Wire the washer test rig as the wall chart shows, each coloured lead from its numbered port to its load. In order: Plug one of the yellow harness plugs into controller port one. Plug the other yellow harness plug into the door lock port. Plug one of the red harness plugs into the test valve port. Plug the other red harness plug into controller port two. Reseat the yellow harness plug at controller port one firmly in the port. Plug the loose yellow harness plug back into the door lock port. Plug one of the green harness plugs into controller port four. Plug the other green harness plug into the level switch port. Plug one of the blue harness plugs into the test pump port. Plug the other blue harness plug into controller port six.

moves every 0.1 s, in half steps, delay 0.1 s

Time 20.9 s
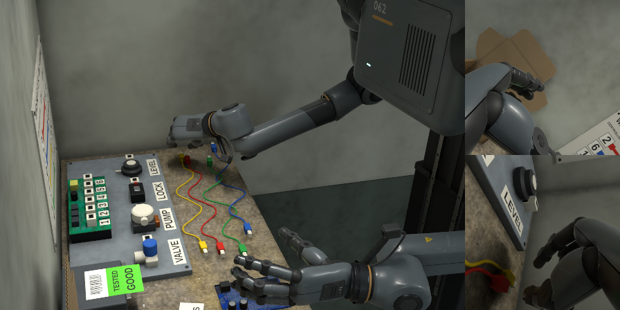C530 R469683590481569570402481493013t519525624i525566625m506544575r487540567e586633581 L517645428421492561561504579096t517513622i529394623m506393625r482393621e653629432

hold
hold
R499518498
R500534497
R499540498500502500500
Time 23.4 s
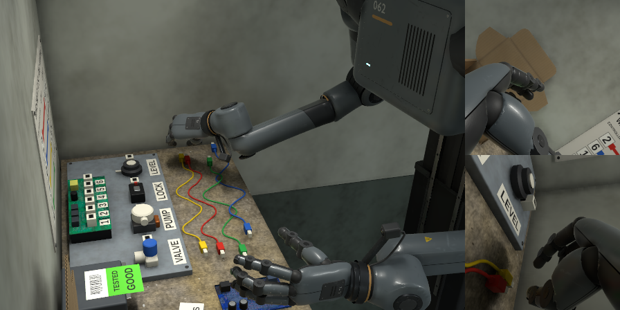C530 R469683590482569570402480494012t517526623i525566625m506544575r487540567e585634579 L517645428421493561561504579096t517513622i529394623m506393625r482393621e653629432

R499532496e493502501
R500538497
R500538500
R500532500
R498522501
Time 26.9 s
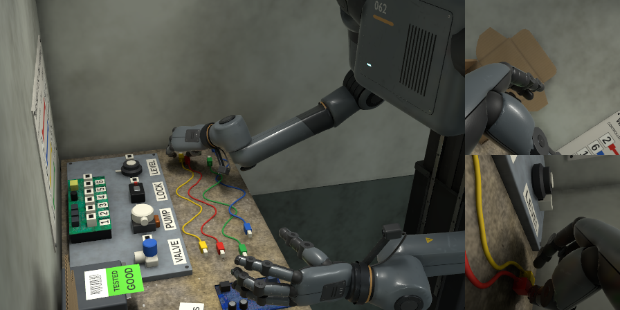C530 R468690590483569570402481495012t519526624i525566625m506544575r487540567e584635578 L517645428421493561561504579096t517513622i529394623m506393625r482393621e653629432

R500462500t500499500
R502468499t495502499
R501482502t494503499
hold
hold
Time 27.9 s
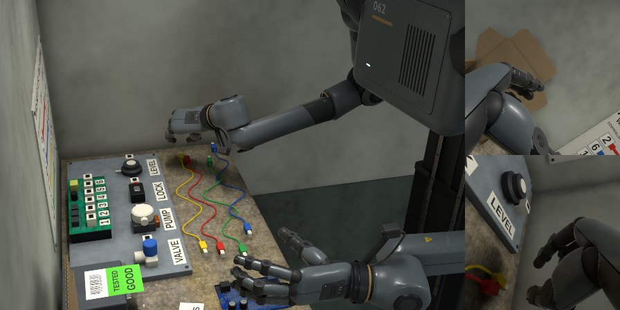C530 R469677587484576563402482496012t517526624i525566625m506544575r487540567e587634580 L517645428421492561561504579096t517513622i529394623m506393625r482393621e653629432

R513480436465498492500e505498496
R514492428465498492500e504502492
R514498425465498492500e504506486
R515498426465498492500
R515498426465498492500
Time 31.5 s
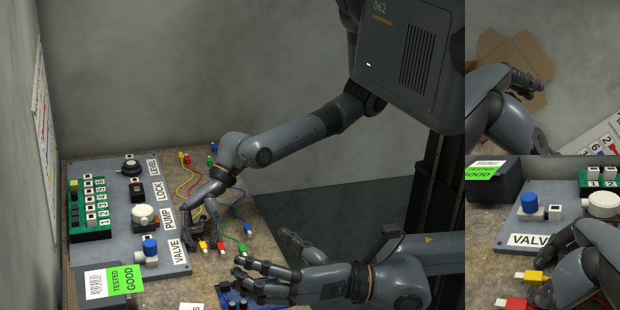C530 R488695498515579440401510488012t517526624i525566625m506544575r487540567e583638571 L517645428421492561561504579096t517513622i529394623m506393625r482393621e653629432

Ri500496500
Rt500505500i500496500
Rt500505500i500496500
Rt500505500i500496500
Rt500502499i500499499
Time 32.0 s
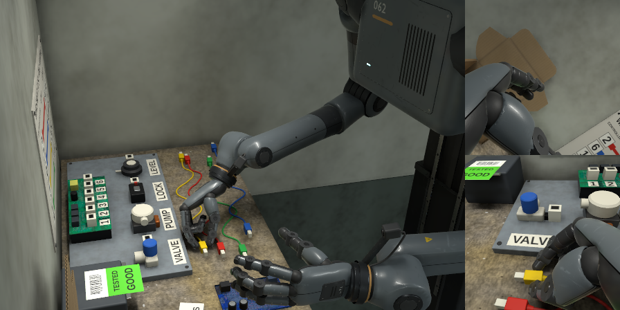C530 R488695498515579440401510488002t517534624i525561625m506544575r487540567e583638571 L517645428421492561561504579096t517513622i529394623m506393625r482393621e653629432

Rt501512496i499489496m500500498r500500499
Rt502523490i498478490m500500497r500500497
Rt504529487i498472486
Rm500500497r500500497
Ri498473486m500500497r500500497
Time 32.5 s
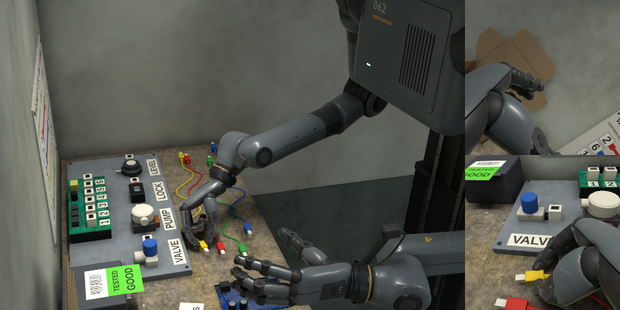C530 R488695498515579440401510488000t514537623i525559624m506544572r487540564e583638571 L517645428421492561561504579096t517513622i529394623m506393625r482393621e653629432

Rt508526488m500500497r500500497
Ri498473486m500500497r500500497
hold
Rt515525489m500500498r500500498
hold
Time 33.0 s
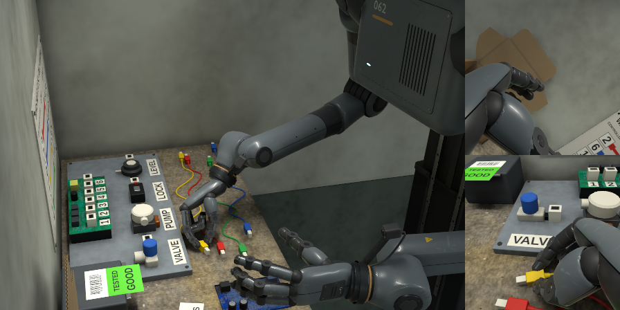C530 R488695498515579440401510488000t514538622i525559624m506544568r487540560e583638571 L517645428421492561561504579096t517513622i529394623m506393625r482393621e653629432

hold
Rt512527488
hold
Rt508527487
hold
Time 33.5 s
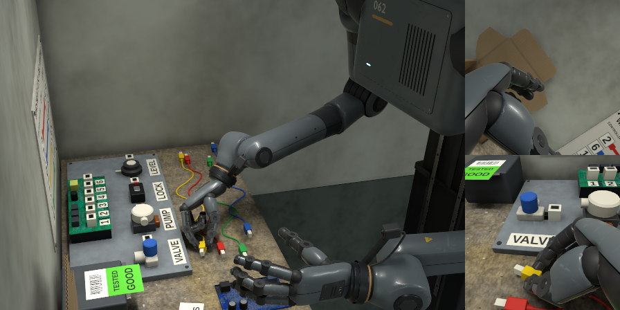C530 R488695498515579440401510488000t527535624i525559624m506544567r487540559e583638571 L517645428421492561561504579096t517513622i529394623m506393625r482393621e653629432

hold
hold
hold
R495476497510494503500
R489454496522490505500
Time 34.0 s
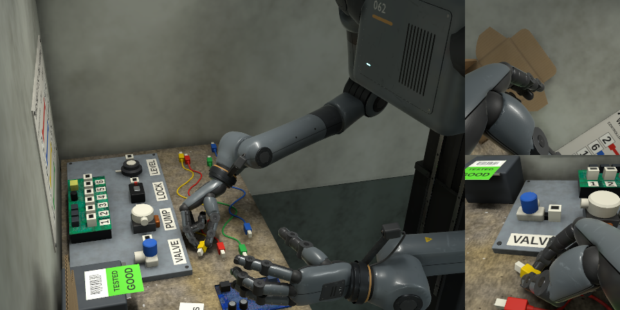C530 R487693498515581443401509487000t530535623i525559624m506544567r487540559e582638571 L517645428421493561561504579096t517513622i529394623m506393625r482393621e653629432

R480444498529490505500
R476442499532488505500
R470444498533486507500
R466450496533486507500
R462456497533486507500
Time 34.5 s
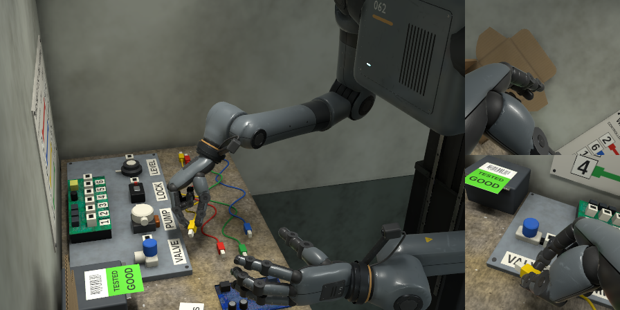C530 R480678498515595471403508478000t530535623i525559624m506544567r487540559e570640570 L517645428421492561561504579096t517513622i529394623m506393625r482393621e653629432

R459460497533488507500
R456464496533488507500
R455466498533486507500
R455470498532486508500
R452474497532486508500
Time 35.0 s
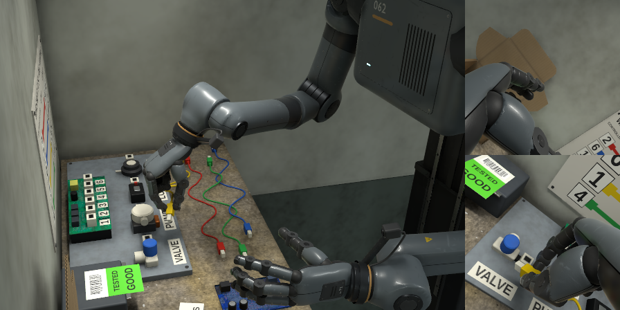C530 R468669499509600504406510469000t530535623i525559624m506544567r487540559e549639566 L517645428421493561561504579096t517513622i529394623m506393625r482393621e653629432

R450476499535488508500
R452480497535488508500
R451484496533486507500
R448486498533486507500
R448490498532488508500
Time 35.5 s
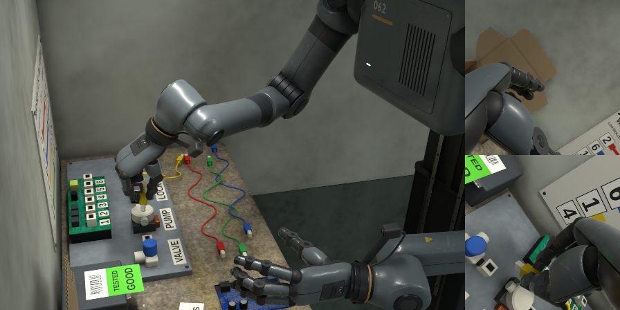C530 R454664499499593537409514461000t530535623i525559624m506544567r487540559e530634560 L517645428421493561561504579096t517513622i529394623m506393625r482393621e653629432

R448494498532488508500
R447496501532486508500
R447500501532486508500
R448502498532486508500
R449506497532486508500
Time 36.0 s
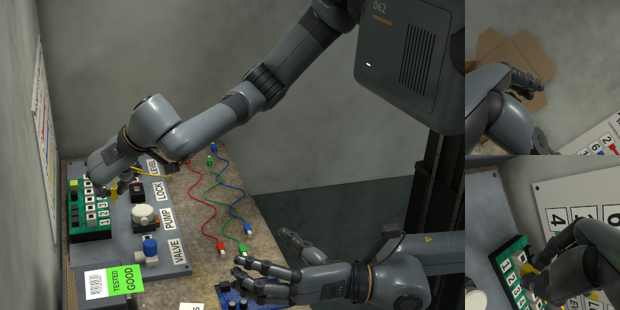C530 R438663500486577563413521455000t531535623i525559624m506544567r487540559e518627553 L517645428421493561561504579096t517513622i529394623m506393625r482393621e653629432

R453514499532488508500
R457520501532488508500
R470530501526488507500
R484538500519492505500
R496526498
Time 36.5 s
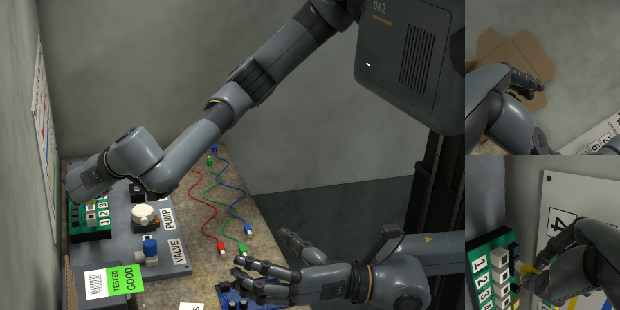C530 R428669500475556579416528454000t531535623i525559624m506544567r487540559e512622544 L517645428421493561561504579096t517513622i529394623m506393625r482393621e653629432

R500508500501498502500
R501502502500498500500
hold
hold
hold
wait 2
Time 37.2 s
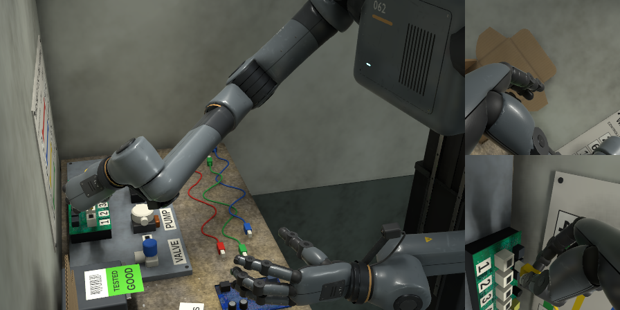C530 R428670500474555579416528453000t531535623i525559624m506544567r487540559e513622544 L517645428421493561561504579096t517513622i529394623m506393625r482393621e653629432

R500504503505494496500
R497510505510490490500
R498512504507492492500
R500512500
R500512500
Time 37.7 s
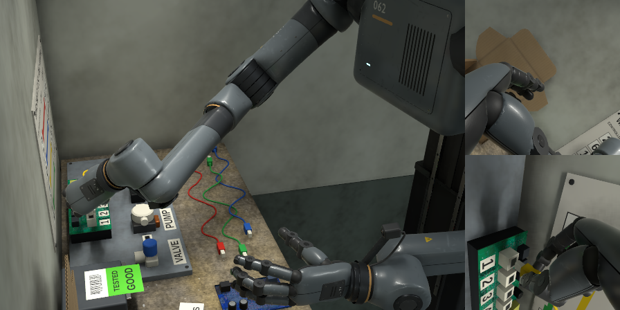C530 R428672501472553580420534450000t531535623i525559624m506544567r487540559e512622544 L517645428421493561561504579096t517513622i529394623m506393625r482393621e653629432

R500510500
R500510500
R500510500
R500510500
R501510502
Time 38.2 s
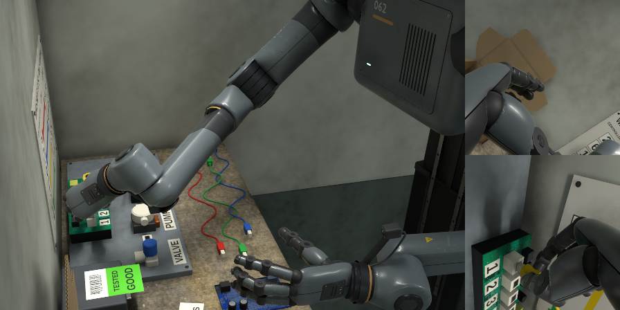C530 R427674501472553580420534450000t531535623i525558624m506544567r487540559e513622543 L517645428421492561561504579096t517513622i529394623m506393625r482393621e653629432

hold
hold
hold
hold
hold
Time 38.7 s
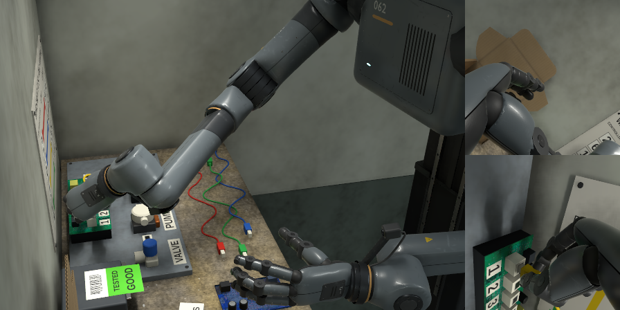C530 R428675501472553580420534450000t531535623i525558624m506544567r487540559e513623543 L517645428421492561561504579096t517513622i529394623m506393625r482393621e653629432

R501510504
R499514506
R501518507
R502522509
R502524512
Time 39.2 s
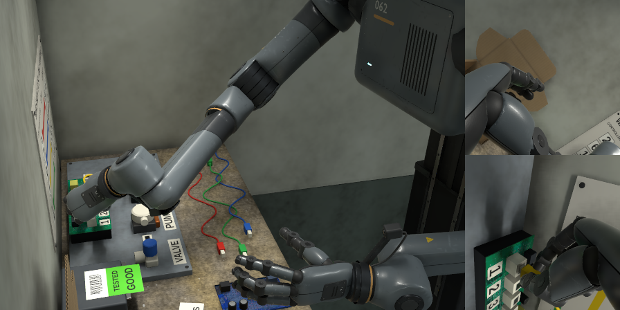C530 R427676501471553580420533450000t531534623i524558624m506544567r487540559e513623543 L518645428421492561561504579096t517513622i529394623m506393625r482393621e653629432

R502526512
R502524512
R503522513
hold
R503520513
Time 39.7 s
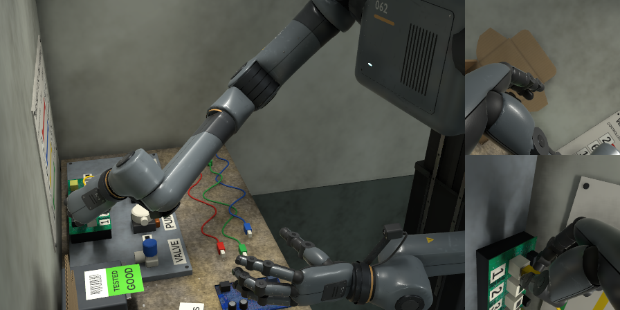C530 R427677501471553580420533449000t531534623i524557624m506544567r487540559e513623543 L518645428421492561561504579096t517513622i529394623m506393625r482393621e653629432

R503510508 L494500502
R501498502
R501494502
R503492500
hold
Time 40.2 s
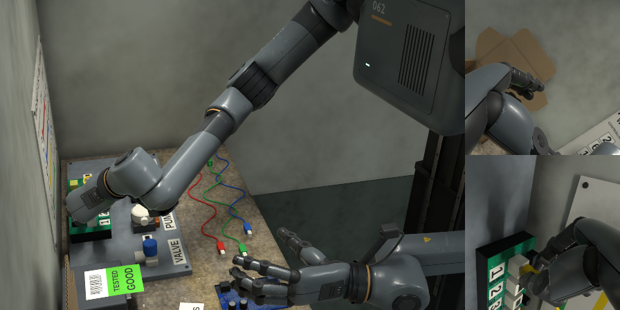C530 R427677501472553580421534450000t532535623i524558624m506544567r487540559e513623543 L516645428421493561561504579096t517513622i529394623m506393625r482393621e653629432

hold
Rt499521492i499480491
Rt499507498i499493498 L503500500
Rt500499500i500501500
Rt500499500
Rt500498500i500501499
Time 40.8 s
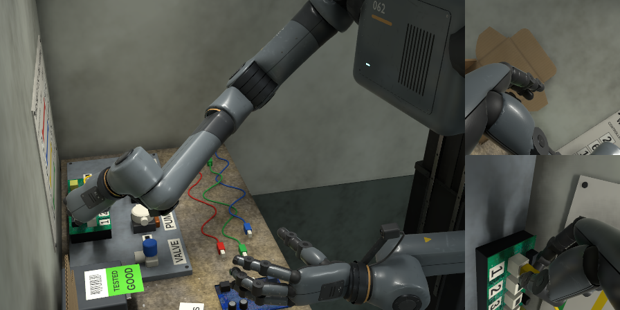C530 R427676501472553580420534450001t533534623i525560625m506544567r487540559e513623543 L517645428421493561561504579096t517513622i529394623m506393625r482393621e653629432

Rt500497500i500501499
Rt500495500i500502500
Rt500496500i500502500
Rt500498500
Rt495498500m500500502r500500502
